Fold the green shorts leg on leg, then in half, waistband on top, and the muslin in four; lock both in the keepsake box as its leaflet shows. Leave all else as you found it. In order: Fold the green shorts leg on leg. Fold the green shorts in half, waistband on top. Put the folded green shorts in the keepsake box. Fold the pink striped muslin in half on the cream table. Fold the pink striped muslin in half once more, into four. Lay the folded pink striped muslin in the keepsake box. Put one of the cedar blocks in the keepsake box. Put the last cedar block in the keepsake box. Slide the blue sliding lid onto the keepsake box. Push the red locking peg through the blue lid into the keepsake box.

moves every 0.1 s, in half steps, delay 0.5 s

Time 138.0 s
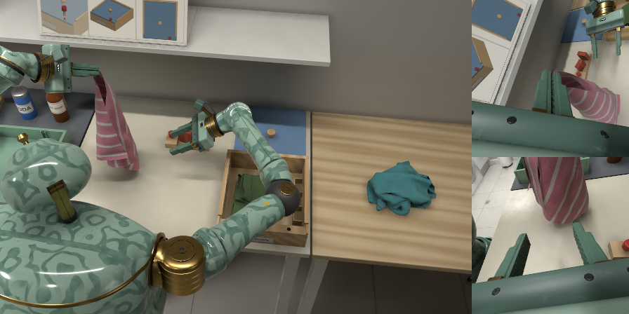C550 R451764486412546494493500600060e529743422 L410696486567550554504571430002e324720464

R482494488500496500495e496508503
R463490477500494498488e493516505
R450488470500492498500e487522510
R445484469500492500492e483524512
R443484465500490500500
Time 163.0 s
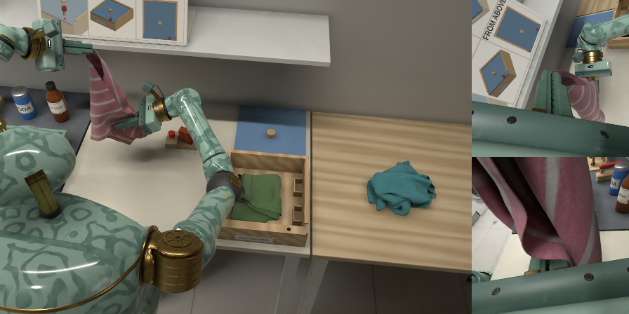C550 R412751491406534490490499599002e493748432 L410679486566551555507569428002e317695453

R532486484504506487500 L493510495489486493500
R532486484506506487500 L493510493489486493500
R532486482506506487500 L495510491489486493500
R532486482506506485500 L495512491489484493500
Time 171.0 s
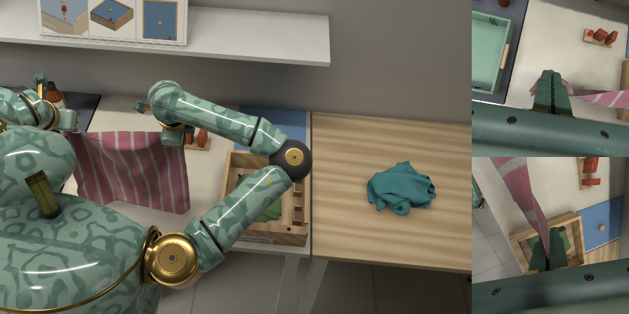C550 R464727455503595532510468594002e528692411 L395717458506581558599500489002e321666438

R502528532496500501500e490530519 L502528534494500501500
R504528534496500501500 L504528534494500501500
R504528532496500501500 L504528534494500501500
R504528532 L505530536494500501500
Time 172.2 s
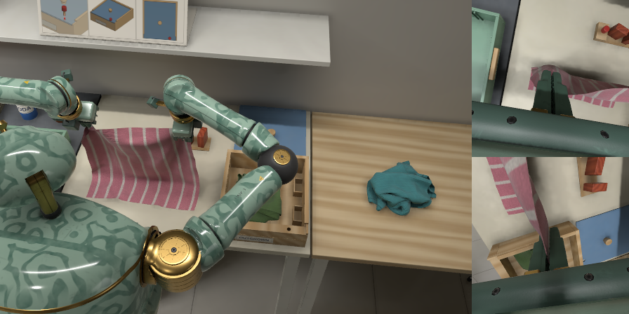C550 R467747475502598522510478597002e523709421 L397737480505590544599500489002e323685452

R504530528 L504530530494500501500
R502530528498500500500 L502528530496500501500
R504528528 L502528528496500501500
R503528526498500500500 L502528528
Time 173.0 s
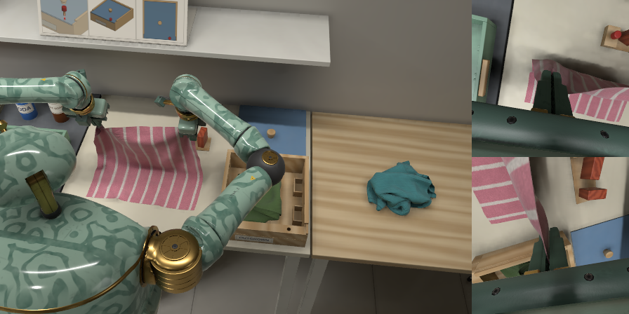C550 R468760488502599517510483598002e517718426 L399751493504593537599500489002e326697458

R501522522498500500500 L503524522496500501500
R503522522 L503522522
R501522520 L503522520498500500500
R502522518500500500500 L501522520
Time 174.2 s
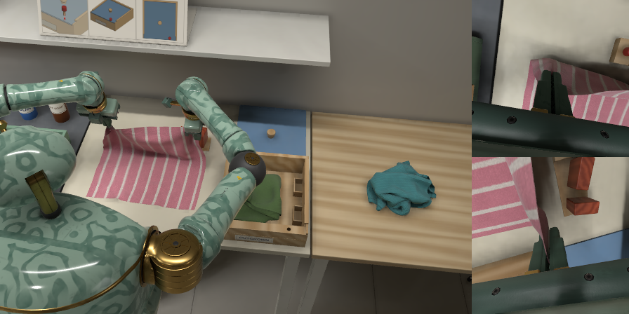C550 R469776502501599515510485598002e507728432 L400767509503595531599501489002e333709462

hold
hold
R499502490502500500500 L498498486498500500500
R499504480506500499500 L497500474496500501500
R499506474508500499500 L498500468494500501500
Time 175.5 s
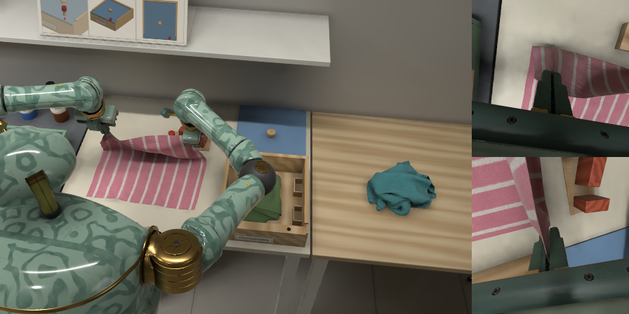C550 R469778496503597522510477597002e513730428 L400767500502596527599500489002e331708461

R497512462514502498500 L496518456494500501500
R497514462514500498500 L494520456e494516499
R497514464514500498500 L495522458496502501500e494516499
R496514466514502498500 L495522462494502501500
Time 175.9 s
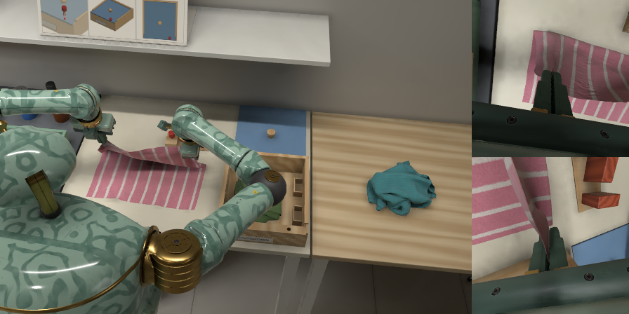C550 R468780488503595531510468594002e519733423 L399769491502597523599500488002e329708460

R496516468514502500500 L496524466494502501500
R496518472514500500500 L496526470494500501500
R499518474514500498500 L496526472496500501500
R499520476512500498500 L498528472496502501500
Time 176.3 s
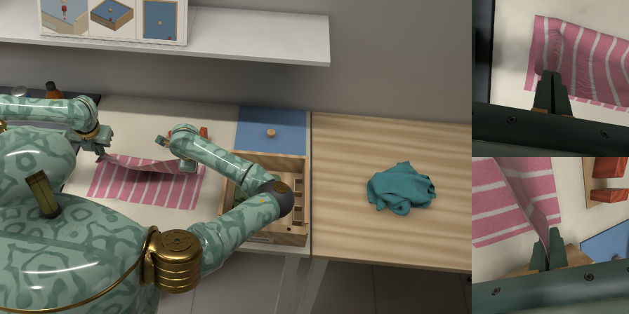C550 R468783480504591541510459590002e524737417 L398773482502598520599500488002e327709460

R499522478512502498500 L499530474496502501500
R500522482512502498500 L499530478496500501500
R498520484510500501500 L498528482496500501500
R498520486510500501500 L498526484496502501500
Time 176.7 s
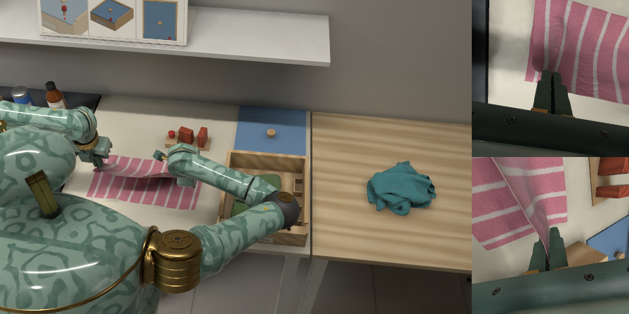C550 R467787474505586550511450586002e527740411 L397779476502599516599501487002e326712460

R500518488510500499500 L498524486496502501500
R499510492 L499516490
hold
hold
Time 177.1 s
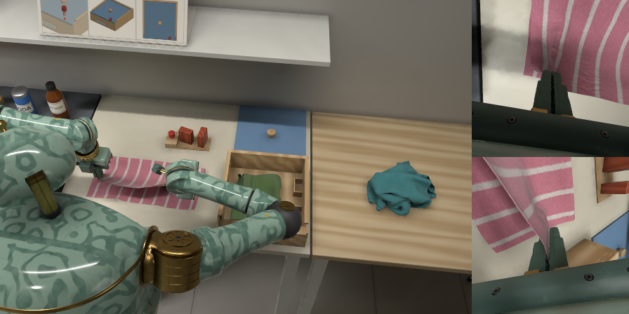C550 R467791470506582557511442581002e528745407 L397785471501599513599501486002e326715460

hold
hold
hold
hold
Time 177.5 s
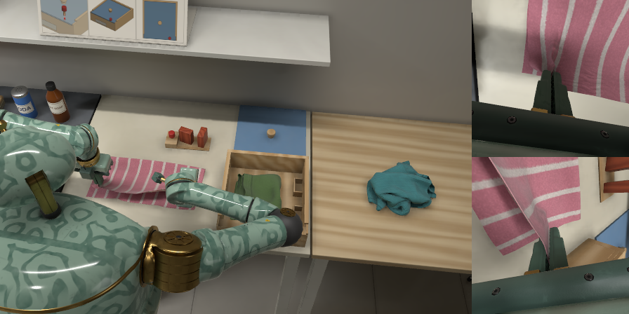C550 R467794468506579562511438578002e529748404 L396789468501599510599501485002e326718460

R500502498 L502504498
R500506498502500500500 L501512496498500500500
R502508498 L501516496496500501500
R502508498 L501518496494500501500
R502508498502500500500 L503520496494500501500
R500508498 L503522494494498501500
R500510498502500500500 L503522494
R499510496502500500500 L501520494496500501500
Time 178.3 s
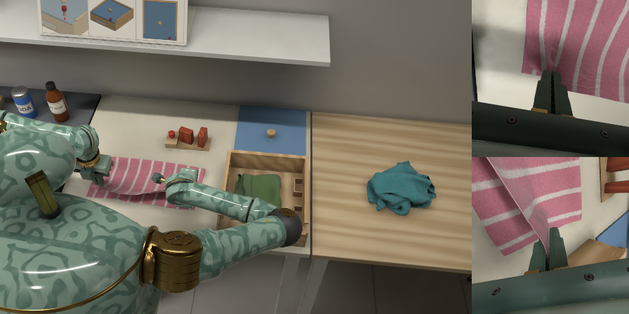C550 R466795468506579562511438578002e529748404 L396790468501599510599501485002e326719460

R502508498 L501518496494500501500
R502508498502500500500 L501518496494500501500
R500508498 L503516496496500501500
R500506498502500500500 L501514496
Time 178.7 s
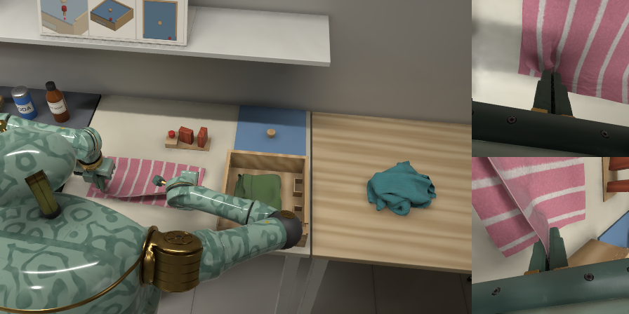C550 R467797468507578563511437577002e529749403 L397795467500600506599501486002e328722460

L502510498498500498500
hold
L500498498500500500500
hold
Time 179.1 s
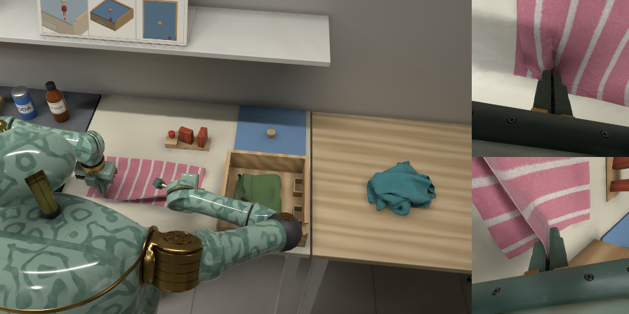C550 R467799467507577563511436576002e529750402 L397799466500600502599501486002e329725460

hold
R501496504500500500511 L494502501500500500511
R501492508500500500518 L488502502500500500518
R501490510 L486502502
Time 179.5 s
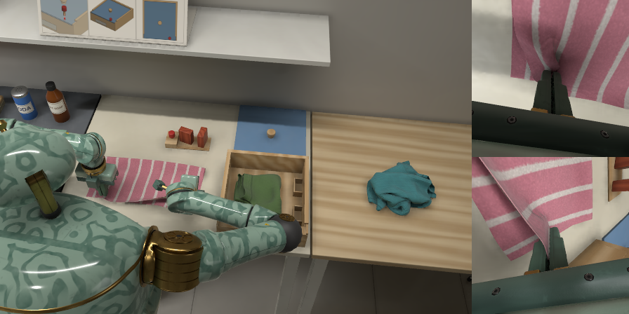C550 R467800467507577564511436576002e529751401 L398801466500600500599500486002e329726460

R501492506 L490500501500500500507
R501496504 L492498499
L492498499500500500507
R500498500 L490500501
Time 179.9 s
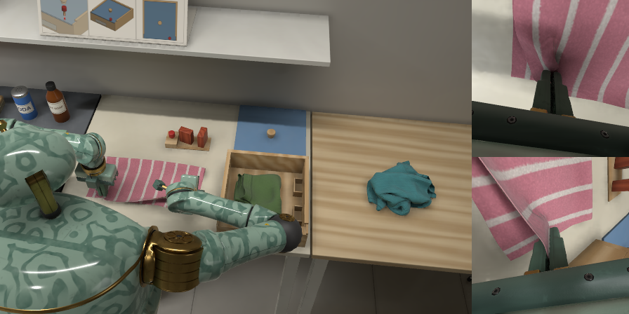C550 R467800468507577564511436576003e529751402 L397801466500600501599500486012e329726460

L490500501500500500507
L492498499
L494498499
L496500501
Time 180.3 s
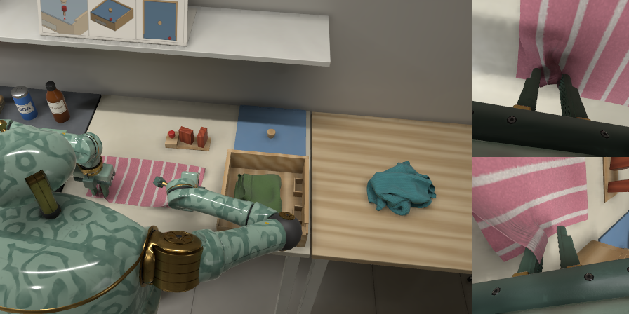C550 R467798469507577564511436576020e529750402 L395801466500600500599500486027e327726460

L498500500
hold
hold
R521490487 L500488498
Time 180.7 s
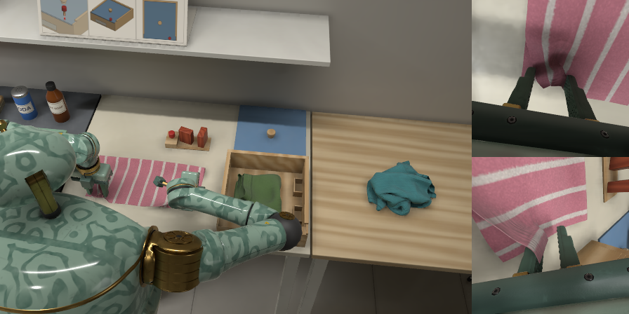C550 R467798469507577564511436576020e529750402 L393801466500600500599500486041e325726459

R537480477500500500503 L498478498
R533472477494502501500 L500470498
R518468485486502502503 L500466500
R507464491480500503500 L498466502
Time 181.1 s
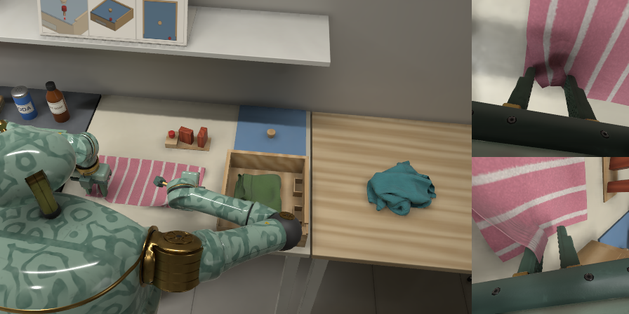C550 R467798469507577564511436576020e529750402 L393801467500600500599500485041e324726459

R505460491476500503504 L498464502
R505456489472500504500 L500460500
R503456492472500504506 L500460502
R501458494472500504500 L501460504
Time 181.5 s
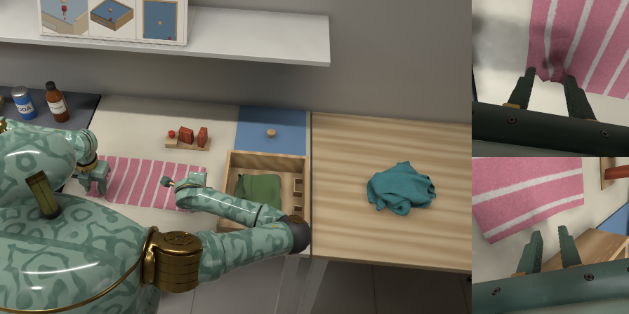C550 R473794465507579562512438578026e533746398 L393797466500600501599500485041e324724459

R501460494472500502506 L501460506
R501462496472500502500 L501460506
R502464500472500504504 L499462508
R502468502474500503500 L501466508
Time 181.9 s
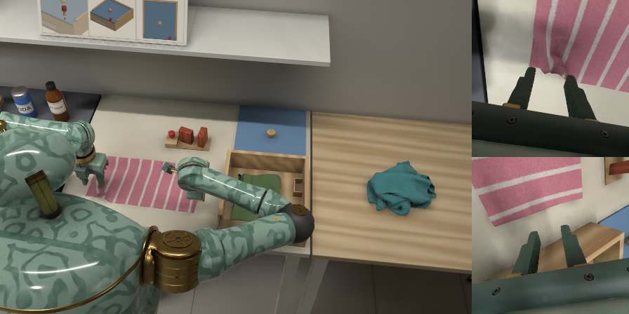C550 R474785464505588547513453587036e535739401 L393789467500600501599500485041e323718459

R502472502476502503504 L501468508
R503476504480502503500 L501470508
R501480504482500502500 L501474506
R500486502 L501484504
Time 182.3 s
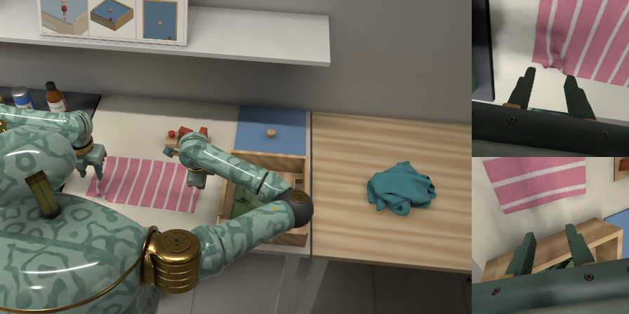C550 R475777463503596528513472595046e534731407 L393781468500600501599500485041e323713459

hold
hold
hold
R503494494500508500500 L504496497
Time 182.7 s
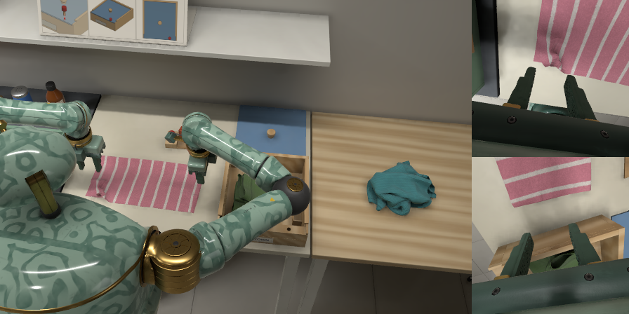C550 R475772464501599512514488598050e531725411 L393774470500600500599500485041e323709458

R505486489498516500500 L507492495
R506482487498522500500 L509488495
R508480487500524502503 L509488495
R508480485500526502500 L509488495
R510478483498528502500 L511488494
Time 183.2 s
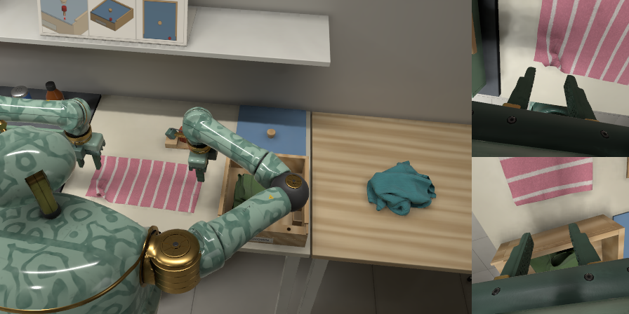C550 R475771464501600509514491599050e530723413 L393773471500600501599500485041e323708458

R508478483498528502500 L513486494500502500500
R510476483498528502500 L513486494
R510474483498530500500 L513484494
R510474481498532500500 L513484492
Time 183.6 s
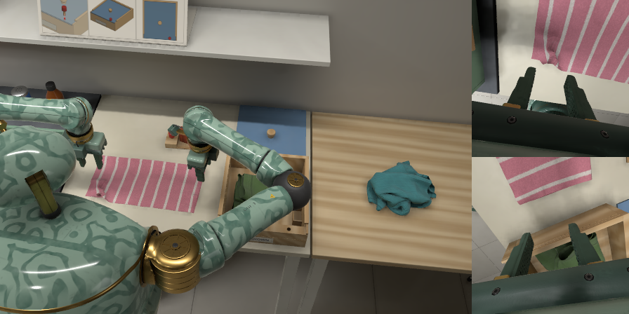C550 R477768462502600508528492596052e532720411 L395771470500600500599500485041e324706459

R510474481498534502500 L513484492
R510474481498534502503 L513486492
R510474481498534502500 L515484494500502500500
R510474481498532502500 L515484492
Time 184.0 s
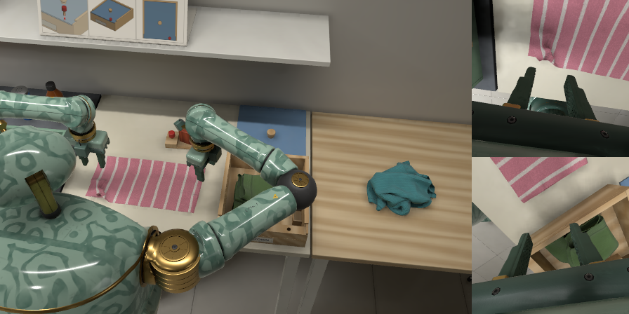C550 R479763458502600507547493588053e534716409 L397769469500600501599500484041e327704459

R512474480498532502500 L515484492
R512474480498532502500 L513484492
R510474481498534502500 L513484494
R510474481498532502503 L513484494
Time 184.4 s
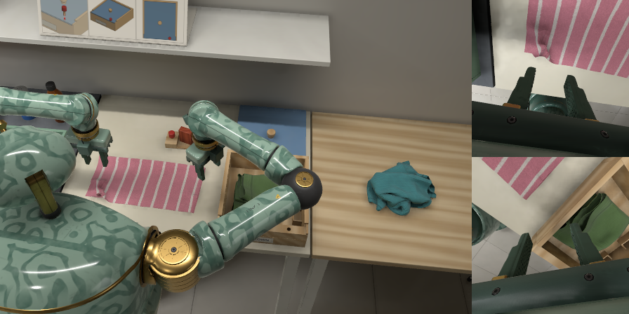C550 R481758455502600505567495574056e536710406 L400765467500600501599500484041e329702460

R510474481498530502500 L513486494500502500500
R510476483498530502500 L513486492
R508476483498530500500 L513486492
R508478485498528500500 L511486494
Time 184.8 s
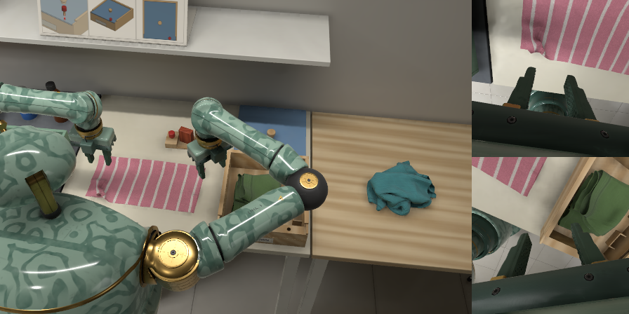C550 R483752451502600504583496556056e537706402 L403762466500600500599500484041e332699460

R508480485498524502500 L509488495e508498501
R506482485498524502500 L509488495e506500501
R506482487498522500500 L509490495
R505484489498520500500 L510490497
